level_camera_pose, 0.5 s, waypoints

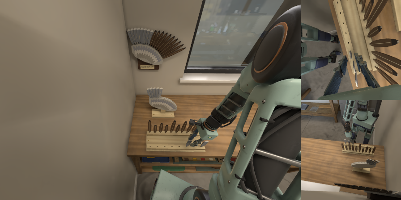R 262 624 262, -17 98 -1, 1 1 100, 30. Base. Head 24 45. Camera 737, 0 71 71, 100 0 0
R566656315483598499501501600030 B500500500 E500500

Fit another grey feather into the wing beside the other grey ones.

R566656315483598500501501600000
